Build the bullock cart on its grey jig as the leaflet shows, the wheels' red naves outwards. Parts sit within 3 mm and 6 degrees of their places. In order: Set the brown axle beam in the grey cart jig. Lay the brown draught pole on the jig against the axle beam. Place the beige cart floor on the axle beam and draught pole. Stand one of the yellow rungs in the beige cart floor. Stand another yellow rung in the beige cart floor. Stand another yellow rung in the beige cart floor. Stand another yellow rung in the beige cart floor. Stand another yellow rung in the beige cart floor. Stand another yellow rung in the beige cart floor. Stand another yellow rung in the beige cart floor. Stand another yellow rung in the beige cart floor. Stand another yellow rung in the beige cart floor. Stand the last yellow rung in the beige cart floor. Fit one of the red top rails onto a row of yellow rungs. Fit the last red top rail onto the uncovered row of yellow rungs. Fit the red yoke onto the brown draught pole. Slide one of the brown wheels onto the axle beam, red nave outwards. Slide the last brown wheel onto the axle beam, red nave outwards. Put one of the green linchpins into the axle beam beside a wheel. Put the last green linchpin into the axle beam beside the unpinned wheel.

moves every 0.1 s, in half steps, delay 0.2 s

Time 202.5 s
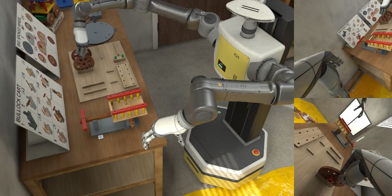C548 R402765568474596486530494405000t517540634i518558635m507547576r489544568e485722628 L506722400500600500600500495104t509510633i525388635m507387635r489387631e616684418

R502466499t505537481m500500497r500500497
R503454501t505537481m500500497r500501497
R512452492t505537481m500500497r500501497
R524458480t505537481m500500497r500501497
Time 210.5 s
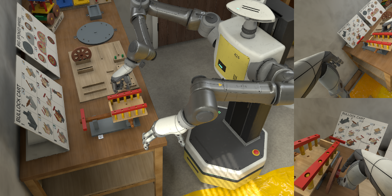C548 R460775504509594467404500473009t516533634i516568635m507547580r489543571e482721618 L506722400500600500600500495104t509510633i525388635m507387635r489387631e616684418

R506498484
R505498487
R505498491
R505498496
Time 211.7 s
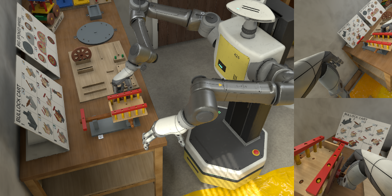C548 R461775500509594467404500473009t516533634i516568635m507547580r489543571e481722614 L506722400500600500600500495104t509510633i525388635m507387635r489387631e616684418

R501498502
hold
Rt500498500i500502500
R500496509
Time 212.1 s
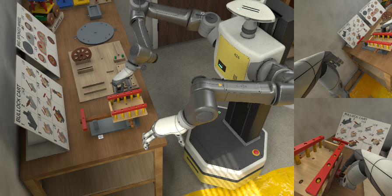C548 R461775500509594467404500473009t516533634i516568635m507547580r489543571e481722614 L506722400500600500600500495104t509510633i525388635m507387635r489387631e616684418

R497496517
R494494527
R494490531e509488525
R492472532500506500500
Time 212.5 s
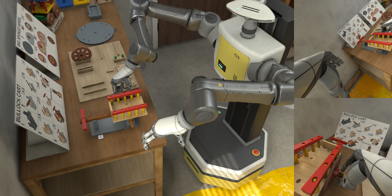C548 R460774503509594467404500473011t515531634i517570635m507547580r489543571e481721617 L506722400500600500600500495104t509510633i525388635m507387635r489387631e616684418

R488448532503512501500
R477430543504518500500
R466426557506526499500
R457430570509532500500
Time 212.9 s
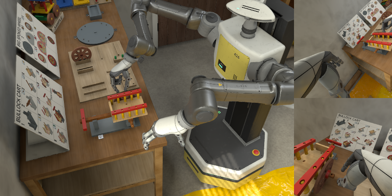C548 R457765510506594468402500481011t515531634i517570635m507547580r489543571e484715622 L506722400500600500600500495104t509510633i525388635m507387635r489387631e616684418

R449436573509536500500e518460516
R447446574511540500500e515464509
R447454574511542500500e510476502
R445462573513544499500e506480495
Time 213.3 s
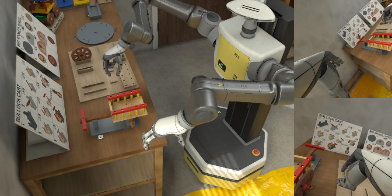C548 R446752525499596472400500506011t515531634i517570635m507547580r489543571e489707627 L506722400500600500600500495104t509510633i525388635m507387635r489387631e616683418

R443468574513544499500e502484490
R444472571512544497500e500484485
R444476571512546497500
R442478572512546497500
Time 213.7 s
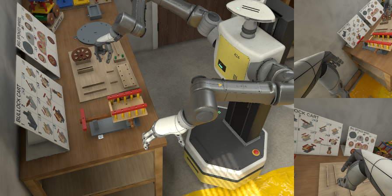C548 R434746541493598481407501537011t515531634i517570635m507547580r489543571e490703627 L506722400500600500600500495104t509510633i525388635m507387635r489387631e616684418

R441484574511546495500
R439488575508546494500
R439492575509546496500
R438500576508544494500e486502464
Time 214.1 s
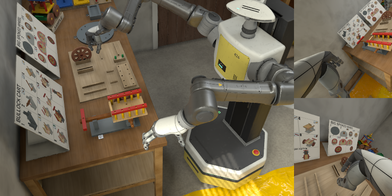C548 R419742559493599490427502568011t515531634i517570635m507547580r489543571e489702623 L506722400500600500600500495104t509510633i525388635m507387635r489387631e616684418

R436508577508542494500
R434516578508540494500
R434528578506538495500
R440546573505534496500
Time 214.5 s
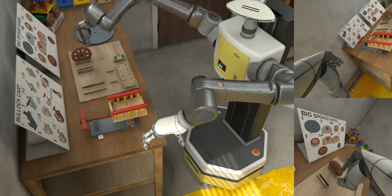C548 R408743573497600496448502585011t515531634i517570635m507547580r489543571e486703617 L506722400500600500600500495104t509510633i525388635m507387635r489387631e616684418

R450562564505530496500
R468566541505522498500
R485560520504514500500e487530475
R496546506
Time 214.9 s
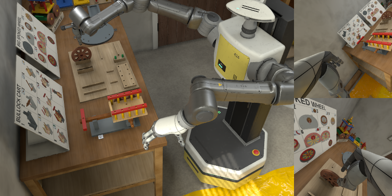C548 R397755586501600499467502594011t515531634i517570635m507547580r489543571e482711610 L506722400500600500600500495104t509510633i525388635m507387635r489387631e616684418

R501534502
R503524501
R503518501
R503508501
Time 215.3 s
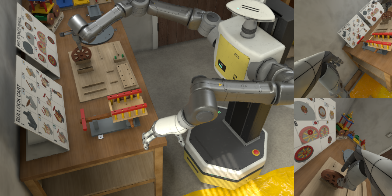C548 R396763587500600500470500595011t515531634i517570635m507547580r489543571e481714610 L506722400500600500600500495104t509510633i525388635m507387635r489387631e616683418

hold
hold
hold
hold
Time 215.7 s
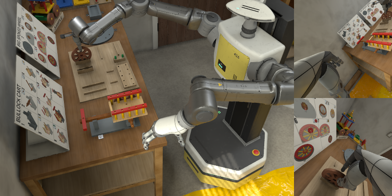C548 R396765587500600500470500595011t515531634i517570635m507547580r489543571e481715610 L506722400500600500600500495104t509510633i525388635m507387635r489387631e616683418

hold
R504498498
hold
hold
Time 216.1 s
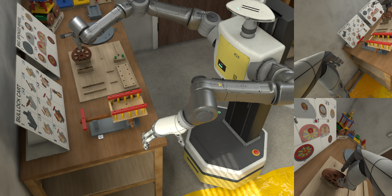C548 R396765587500600500470500595011t515531634i517570635m507547580r489543571e481715610 L506722400500600500600500495104t509510633i525388635m507387635r489387631e616683418

hold
Rt501504500i500498500
Rt501505500i500496500
Rt501505500
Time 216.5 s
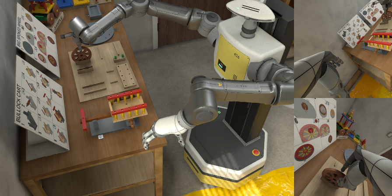C548 R396765586500600500470500595011t515532634i517570635m507547580r489543571e481715610 L506722400500600500600500495104t509510633i525388635m507387635r489387631e616683418

Rt500504500i500496500
Rt500504500i500496500
Rt501504500i501496500
Rt501504500i501496500
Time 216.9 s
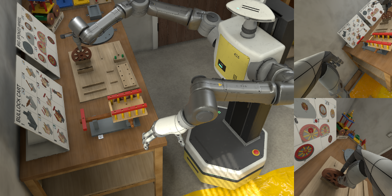C548 R396765586500600500470500595002t516537634i517565635m507547580r489543571e481715610 L506722400500600500600500495104t509510633i525388635m507387635r489387631e616683418

Rt501504500i501496500
Rt500501500i500499500
Rt501514495i502486495m500500499r500501499
Rt503528487i505473486m500500496r500500497
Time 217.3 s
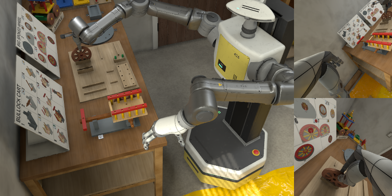C548 R396765586500600500470500595000t517540635i518562636m507547580r489543571e481715610 L506722400500600500600500495104t509510633i525388635m507387635r489387631e616683418

Rt505537479i508464478r500500497
R503490501t504536480m500500497r500500497
R503480501t505536480i508464479m500500497r500500497
R503466501t504536481m500500497r500500497
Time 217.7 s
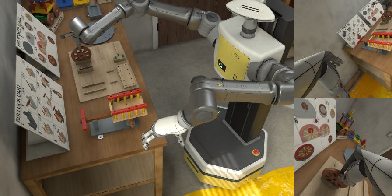C548 R396764586500600500470500595000t517543633i518560635m507547576r489543568e481715610 L506722400500600500600500495104t509510633i525388635m507387635r489387631e616683418

R503454501t504536480m500500497r500500497
R506440495500496500500t504536481m500500497r500501497
R511426484500490500500t504536481m500500497r500501497
R519418470500480500500t504536481m500500497r500501497e510462489
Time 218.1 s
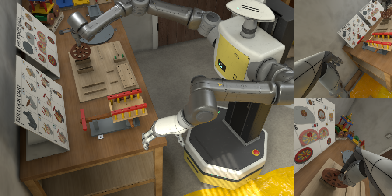C548 R396755586500600500469500595000t517543633i517560635m507547573r489544564e482711609 L506722400500600500600500495104t509510633i525388635m507387635r489387631e616683418

R531416447500472500500t504536481m500500497e514456492
R540422427500464500500t504536481m500501497r500501498e514460492
R545434419500460500500t504536481r500502499e509468491
R548446415499458498500t504536481e509472491
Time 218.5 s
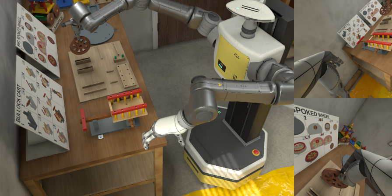C548 R402739576500600500451500587000t517543633i517560635m507548569r489545561e485702609 L506722400500600500600500495104t509510633i525388635m507387635r489387631e616684418

R547454413497458499500t504536481e509476490
R547462413497456499500t504536481e506480489
R548468415499454498500t504536481e506484489
R546472416499450498500t504536481
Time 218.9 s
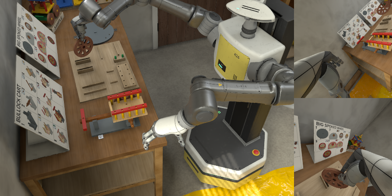C548 R411729557500600500426500568000t517543633i517560635m507549568r489547561e487697608 L506722400500600500600500495104t509510633i525388635m507387635r489387631e616684418

R547476418499450498500t504536481
R545478419497450499500t504536481
R545482419497450499500t504536481
R545484419498448501500t504536481e502492484
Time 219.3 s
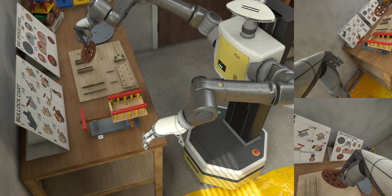C548 R421724539501600500407500537000t517543633i517560635m507549568r489547561e488694606 L506722400500600500600500495104t509510633i525388635m507387635r489387631e616684418

R545486419498448501500t504536481
R544486421497448499500t504536481
R544490421499448498500t504536481
R544492421499446498500t504536481
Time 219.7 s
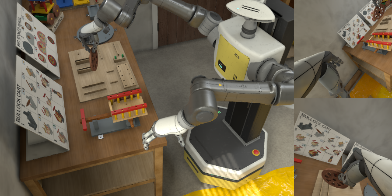C548 R430721522500600501400500500000t517543633i517560635m507549568r489547561e488693603 L506722400500600500600500495104t509510633i525388635m507387635r489387631e616684418

R544492421497446499500t504536481
R544494421497448499500t504536481e495504469
R545496423497448499500t504536481e495504465
R545498423497448499500t504536481e496508460
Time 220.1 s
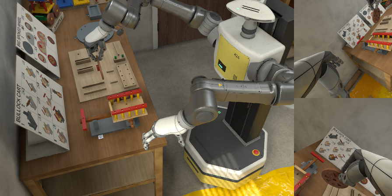C548 R439720505501600501407501462000t517543633i517560635m507549568r489547561e487693598 L506722400500600500600500495104t509510633i525388635m507387635r489387631e616684418

R544500421497448499500t504536481e493514455
R543502420497448499500t504536481e492516449
R546504421497448499500t504536481e494516443
R546508421497450499500t504536481
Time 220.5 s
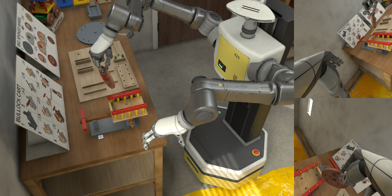C548 R448720488500600501428501430000t517543633i517560635m507549568r489547561e486695589 L506722400500600500600500495104t509510633i525388635m507387635r489387631e616683418

R546508421497450499500t504536481
R547510418498450501500t504536481
R549516419500452500500t504536481
R551522418499452498500t504536481
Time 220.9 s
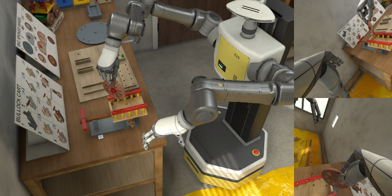C548 R458721470500600501459501409000t517543633i517560635m507549568r489547561e486698575 L506722399500600500600500495104t509510633i525388635m507387635r489387631e616684418

R551526418497454499500t503536481e515524415
R549534419498456501500t503536481e521524414
R551546423498458501500t503536481
R548562437498462501500t503536481
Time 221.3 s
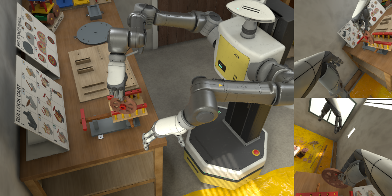C548 R468727452500600502492502400000t517543633i517560635m507549568r489547561e490703558 L506722399500600500600500495104t509510633i525388635m507387635r489387631e616684418

R539576459498466501500t503535481
R524586489499472498500t503535481
R510592522499474498500t503536481
R496584541498482501500t503536481e469554538
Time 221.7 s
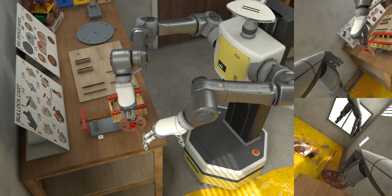C548 R476743442500600502518502402000t517543633i517560635m507549568r489547561e490713548 L506722399500600500600500495104t509510633i525388635m507387635r489387631e616683418

R490568546500492500500t503535481e474540544
R493548538t503535481
R497532528t503535481
R497518519t503535481
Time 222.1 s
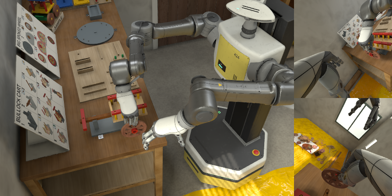C548 R475759450499600501526501403000t517543633i517560635m507549568r489547561e484722558 L506722400500600500600500495104t509510633i525388635m507387635r489387631e616684418

R498512514t503535481
R498506510t503535481
Rt503535481i508464478
Rt503535481
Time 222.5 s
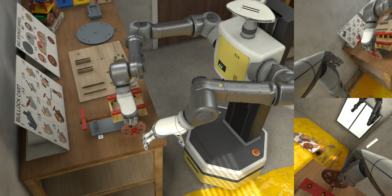C548 R474762452500600501526502403000t517543633i517560635m507549568r489547561e483725560 L506722399500600500600500495104t509510633i525388635m507387635r489387631e616684418

Rt503535481
Rt503535481
Rt503535481
Rt503535481
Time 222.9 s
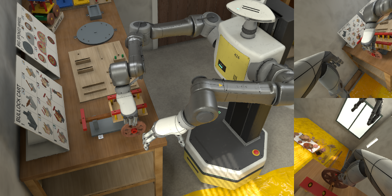C548 R474762452500600502526502403000t517543633i518560635m507549568r489547561e483725560 L506722399500600500600500495104t509510633i525388635m507387635r489387631e616684418

Rt503535481
R501498506t503535481
Rt503535481
Rt503535481
